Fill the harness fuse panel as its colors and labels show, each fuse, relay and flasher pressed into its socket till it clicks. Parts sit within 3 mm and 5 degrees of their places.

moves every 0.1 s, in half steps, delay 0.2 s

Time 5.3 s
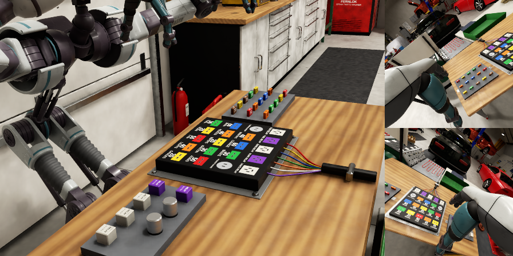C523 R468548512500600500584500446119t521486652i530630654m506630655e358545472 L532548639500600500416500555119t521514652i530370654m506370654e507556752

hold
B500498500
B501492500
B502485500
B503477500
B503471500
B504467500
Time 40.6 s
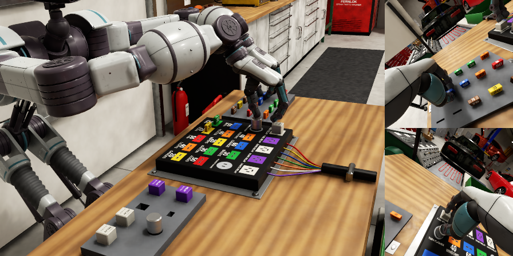C523 R545608530502600500589498455032t521534652i534586655m509586655e427567474 L558618607505600497411506545009t522456653i534427654m509427654e492574729

R500506497t500496502 L502502499500502500500t500494498i499502499m500502499
Rt500497501 Lt501487496i499505498m500504498
Lt502484495i499508498m499507497
Li499508497
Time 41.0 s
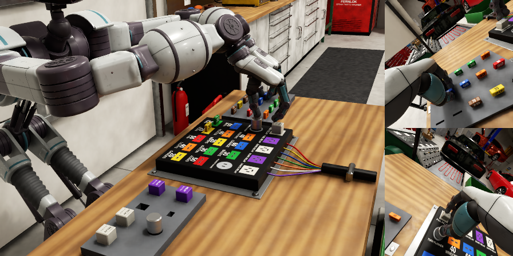C523 R546607529502600500589499455035t521531653i534586655m509586655e427566474 L559619606505600498411505546007t522455653i534428655m509428655e492574729

R500504500t500501500 L502490499t501485495i498508497m499508496
R500496500t500506499i499498500m500498500 L502472499
R496488495t499501500i500498500m500499500 L496448488t502485495
R489476486 L485428469
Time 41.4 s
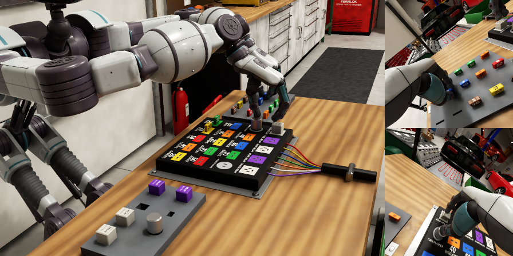C523 R546607529502600499589498455035t522531654i534586655m509586655e427566474 L559619607505600498412505546004t522453653i534429654m509429654e492574729

R473476463 L472430441e535476457
R452484436t500499500 L460450415e546476441
R439494411 L452476398e552480429
R432500401 L447494392e556486414
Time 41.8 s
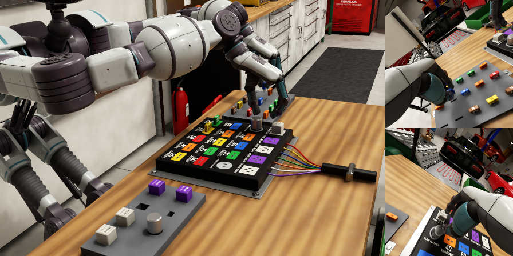C523 R544604526502600499589497455032t521532654i534584655m509584655e424564472 L556606601505600497411506546004t521453653i533429654m509429654e496571725

R429498401e406502437 L447498392e555486412
R427498402 L447500392e551488405
R427496402501500502500 L449498394e547486403
R426504400 L447502395e543484396
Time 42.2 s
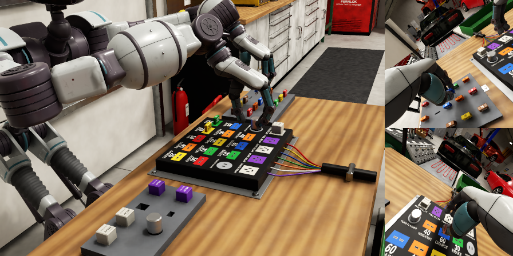C523 R531603507503600499589497455032t521532653i534584655m509584655e408565459 L546603580505600498411505546004t521453653i533429654m509429654e506568708

R428502399 L449502394e539486394
R429498401 L447500392e535488389
R427504402 L449508398e530492389
R429498401 L457510408e522492402
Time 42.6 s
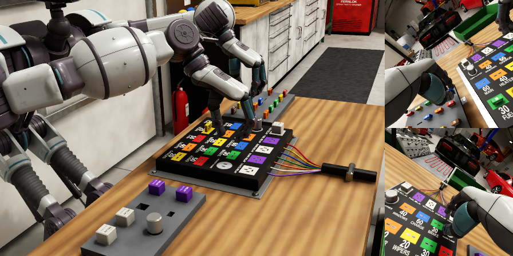C523 R516602488503600499589497455032t521532653i534584655m509584655e387566449 L536603558505600497411505546004t521453653i533429654m509429654e515565688

R427500402 L466520431e514498425
R427504402 L479526461
R433516410 L491522484
R444532422 L500514497
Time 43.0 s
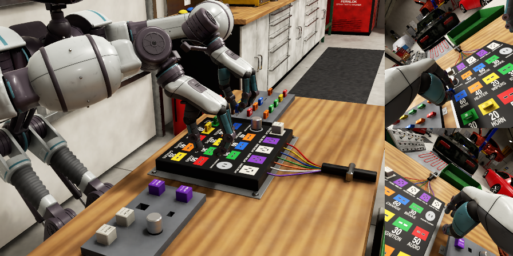C523 R501603467502600499589498455032t521532653i534584655m509585655e368568443 L526605540504600498411505546004t521453653i533429654m509429654e520564668

R461542444 L500508500
R477542469
R492530489 L500502500
R499520498
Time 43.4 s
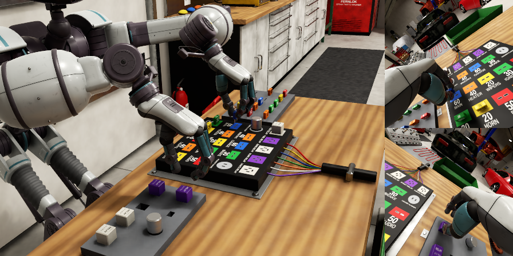C523 R490608452502600499589498455032t521532653i534584655m509585655e353573441 L525609538505600497411505546004t521453653i533429654m509429654e520565666

R501508502
R501502502
hold
hold
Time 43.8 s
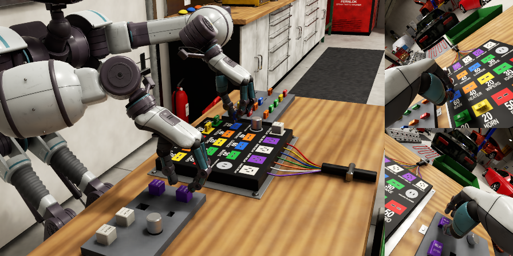C523 R489613450502600499589498455032t521532653i534584655m509585655e351574441 L525609538505600497411505546004t521453653i533429654m509429654e520565666

R501514502501498502500 L500506500500498500500
R501526502e500502500 L500514500
R500532500 L500518500
R500524500t500502500i500498500m500498500 L500516500
R500516500t500506500i500495500m500495500 L500512500
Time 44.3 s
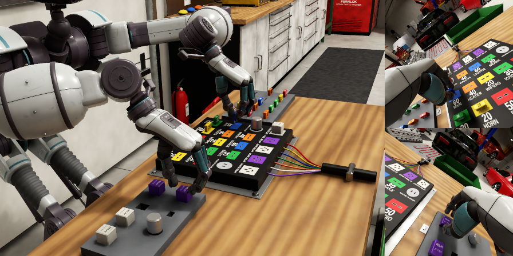C523 R489615450501600500590499456032t521532653i534584655m509585655e351575441 L525610538505600497411505545004t521453653i533429654m509429654e521566666

R500508500 L500512500
Rt500505500i500495500m500495500
Rt500503499i499498499m500499499
R500504500t501509497i499496499m500496498
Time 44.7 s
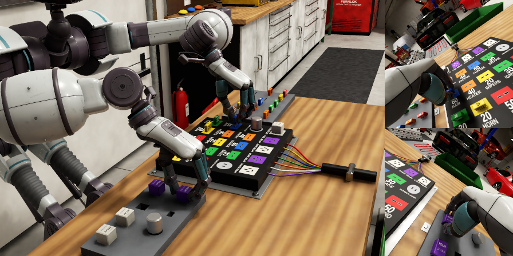C523 R489619450501600500590499456025t521535654i534581655m509581655e351576441 L525613538505600497411505546004t521453653i533429654m509429654e521567666

Rt502516495i499494498m500494497
Rt502517495i499492498m500493497
hold
Rm500493498
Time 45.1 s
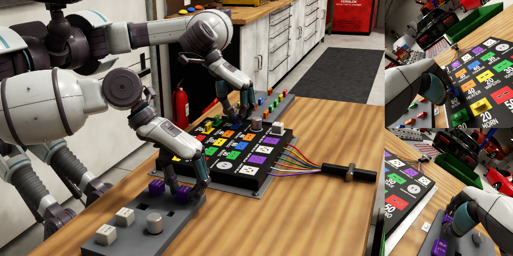C523 R489619450502600500590499456023t521536653i534580655m509580654e351576441 L525613538505600497411505546004t521453653i533429654m509429654e521567666

L500510500t503476491i499512496m499512495
L500516500t505464483i497518493m499518491
L501524502t505463482i497519492
L501532502
L500534500m496518491
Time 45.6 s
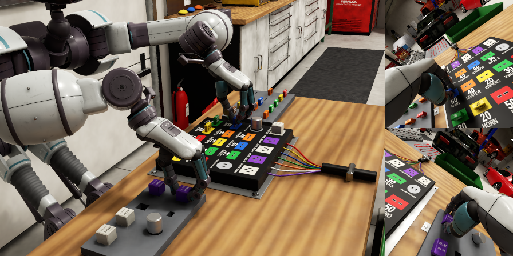C523 R489619450502600500590498456023t521537653i534580655m509580654e351576441 L525613537505600497411506546003t521453653i534430654m509430654e521568666

L500536500m496517491
L502524499
L503508500e499494496
L502500499
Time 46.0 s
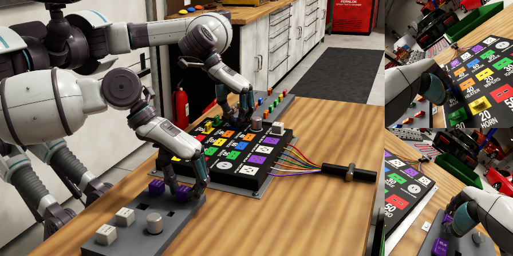C523 R488619451502600500590498456023t521537653i534580655m509580654e351576441 L525615538505600497411506545002t522452652i534430654m510429654e521569666

hold
L500500500
hold
hold
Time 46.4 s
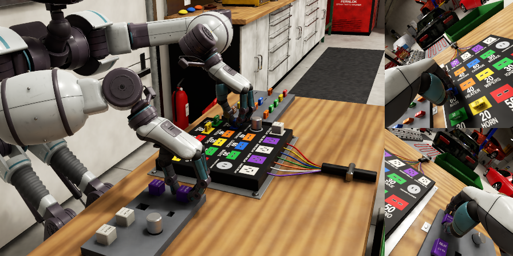C523 R489619450502600500590499456023t521537653i534580655m509580654e351576441 L525615538505600497411505545002t522452652i534430654m512430654e521568666

R500484500 L502498499t502480493i498509497m497509496
R504464502 L502496499t501500500i500501500m500501500
R517440517 L500494500t500501500i500499500m500499500
R533432535 L501492502
R556444558e572470509 L502480506t500499499i500499499m500499499
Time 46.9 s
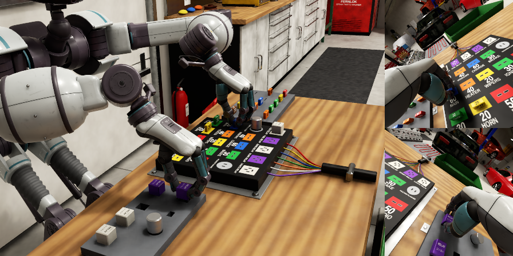C523 R489616450502600500590498456023t521537653i534580655m509580654e351575441 L525615538504600497411505545004t522454653i534429655m511429654e521568666

R569468573e584474513 L507470517t500500499m500499499
R576488583 L522470543t500503500i500496500m501496500
R577496584 L538482574t500504500m500497500e484498579
R579498583 L547488594t499504501i499498501m499498501e476500602
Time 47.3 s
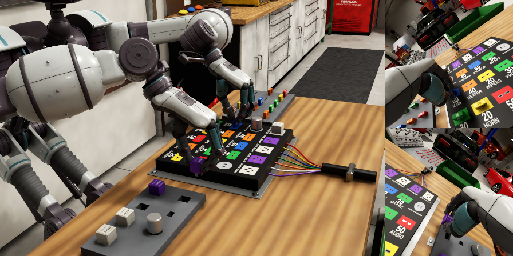C523 R499605461501600500590499456023t521537653i534580655m509580654e364570442 L526611539505600497411506546006t522455652i534428654m511428654e520566668

R577498584499500498500 L549494600i499500500m498499500e471506609
R577502584 L549500603e466510605
R578498582 L549498600m498500500
R578500582m499492497 L551500602i500499500
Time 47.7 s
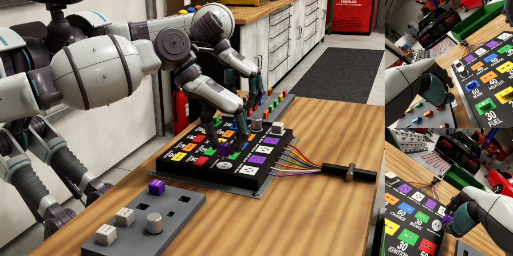C523 R514605478501600500590499456023t521537653i534580655m509580654e383568447 L534609556505600497411505545014t522459653i534425655m511424654e516567686

R576502583 L549502603
R579500583 L551500602e451506591
R576502583 L551500602
R568504574 L551498602
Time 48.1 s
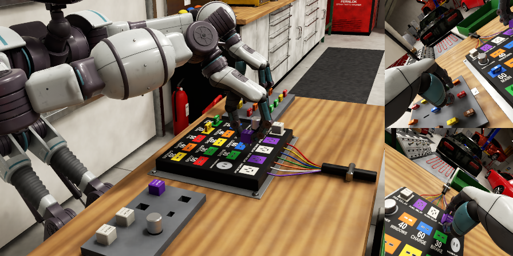C523 R530605494501600500590499456023t521537653i534580655m509580654e402567456 L545608576505600497411505546015t521459653i534424654m509424654e508570706

R555512561 L549502603
R539514539 L551500602
R521518522499500498500 L548502599
R506516505 L544506589
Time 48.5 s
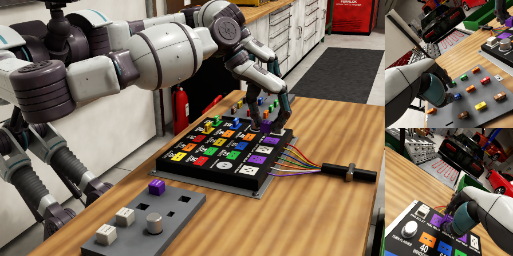C523 R544606509501600500590499456023t521537653i534580655m509580654e418566466 L555608597505600497411505546015t521459653i534424654m509424654e497571722

R501510502 L536512575
L524518549500500500500
R500502500 L512520526
L504518509
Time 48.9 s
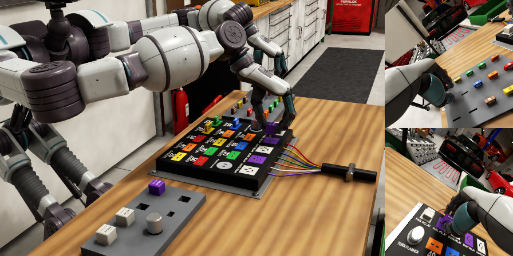C523 R547609512502600499590498456023t521537653i534580655m509580654e421567468 L564610616505600497411505546015t521459653i534424654m509424654e488573733

L501510502
L499504498
hold
hold
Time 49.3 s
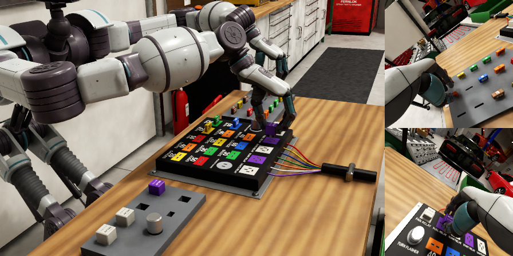C523 R547609512502600499590498456023t521537653i534580655m509580654e421567468 L566613619505600497411505546015t521459653i534424654m509424654e486574735

hold
R500506500t502520494i499489497m499490496
R500514500500498500500t502521494m499489496
R498516501t502522494
R500514500500498500500
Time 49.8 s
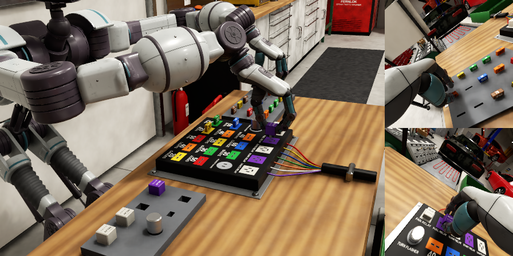C523 R547609512502600499590498456023t521537653i534580655m509580654e421567468 L566613619505600497411505546015t521459653i534424654m509424654e486574735

R500514500
R500516500
hold
hold
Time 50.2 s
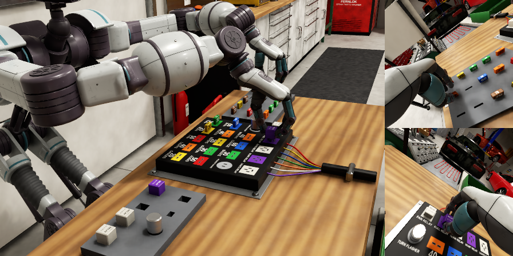C523 R547612512502600499590498457022t521537653i534580654m508580654e420569468 L566613619505600497411505546015t521459653i534424654m509424654e486574735

hold
R500504500
R500494500
R499494498
hold
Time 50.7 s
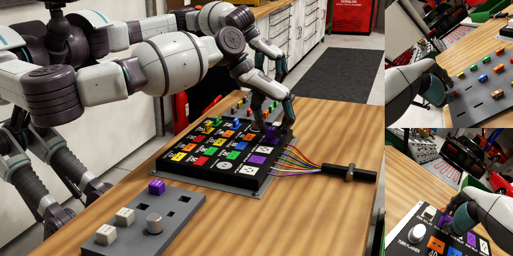C523 R546612512502600499590498457022t521537653i534580655m508580654e420569468 L565613619505600497411505546015t521459653i534424654m509424654e486574735

R497502500
R500508500
R500514500
R500514500
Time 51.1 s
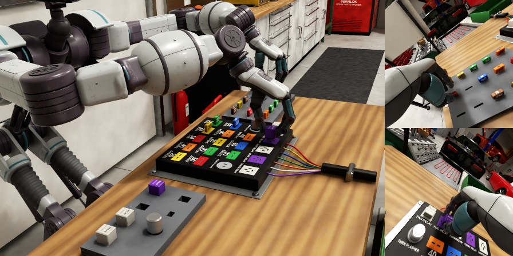C523 R546611512502600499590498457022t521537653i534580655m508580654e420568468 L566613619505600497411505546015t521459653i534424654m509424654e486574735

R500516500500502500500
hold
R502514499500500500500
hold
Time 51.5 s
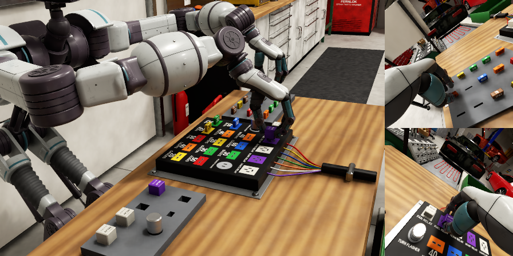C523 R546612512503600499590497456022t521537653i534580655m508580654e420569468 L565613619505600497411505546015t521459653i534424654m509424654e486574735

hold
R502504499
R502496499
R503494500500502500500
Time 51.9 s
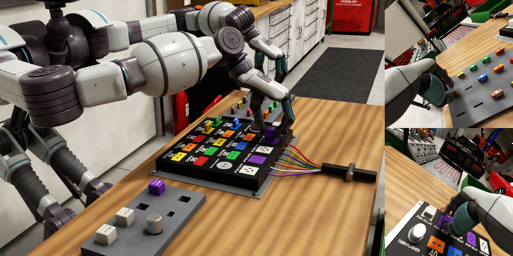C523 R546612512503600499590497456022t521537653i534580655m508580654e420569468 L565613619505600497411505546015t521459653i534424654m509424654e486574735

R504496499500504500500
R503500500
R501508502 L500500500
R501514502
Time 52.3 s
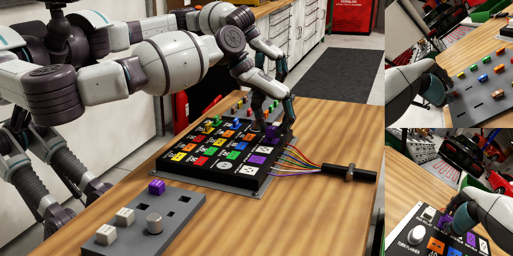C523 R547611512502600499589498455022t521537653i534580655m508580654e420569468 L566613619505600497411505546015t521459653i534424654m509424654e486574735

R500514500t503522493i498488496
R500512497
hold
hold
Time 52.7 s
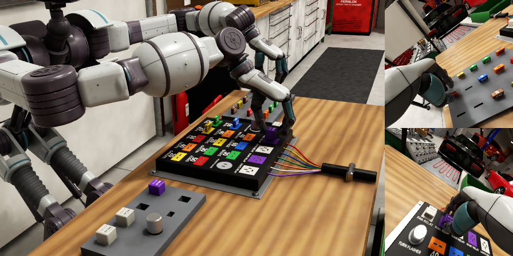C523 R547613512503600499589497455022t521537653i534580654m508580654e421569468 L565613619505600497411505546015t521459653i534424654m509424654e486574735

hold
R502510499t501511497i499494498m500495498
R502512499t500501500i500500501m500499500
Rt500499500i500501500m500501500
R500508497
R502500499t500500499i500501500m500501500
